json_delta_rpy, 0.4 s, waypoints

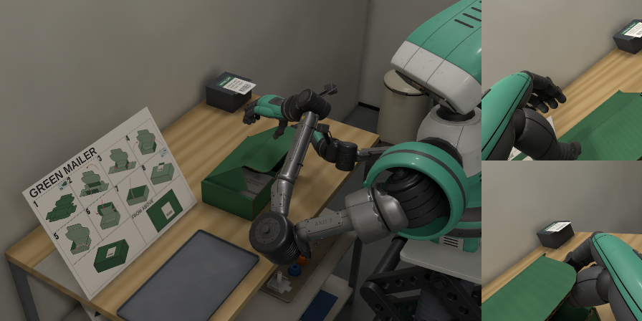R 521 -115 919, 87 24 -42, 36 -90 24, 0, tips 15 40 124, 21 56 127, 5 52 125, -12 45 121, -28 49 110. L 508 4 1032, 33 -12 -94, -93 16 -34, 57, tips 15 -11 124, 21 -83 125, 4 -83 125, -12 -83 122, -28 -86 109. Base. Camera -186 1189 1954, 44 -67 -60, -84 -54 -1

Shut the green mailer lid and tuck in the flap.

{"right": {"position": {"x": 0.3, "y": 1.0, "z": -3.1}, "rotation": {"roll": -0.4, "pitch": 0.5, "yaw": 0.4}, "thumb": {"thumb_x": -6.1, "thumb_y": 20.9, "thumb_z": -9.2}, "index": {"index_x": -1.5, "index_y": -23.2, "index_z": -10.1}, "middle": {"middle_x": 0.0, "middle_y": -0.5, "middle_z": -0.2}, "ring": {"ring_x": 0.6, "ring_y": -1.6, "ring_z": -1.2}, "little": {"little_x": 0.1, "little_y": 0.0, "little_z": 0.0}}, "left": {"position": {"x": -4.0, "y": -48.4, "z": -17.1}, "rotation": {"roll": 3.8, "pitch": -1.2, "yaw": -3.9}, "grip": 0.60, "thumb": {"thumb_x": 0.1, "thumb_y": 0.3, "thumb_z": 0.0}, "index": {"index_x": -0.1, "index_y": 0.2, "index_z": 0.1}, "middle": {"middle_x": 0.0, "middle_y": 0.4, "middle_z": 0.0}, "ring": {"ring_x": 0.1, "ring_y": 0.3, "ring_z": 0.0}, "little": {"little_x": 0.2, "little_y": 0.7, "little_z": 0.0}}, "base": {"forward": -0.1, "left": 0.0, "turn_left": 0.0}}
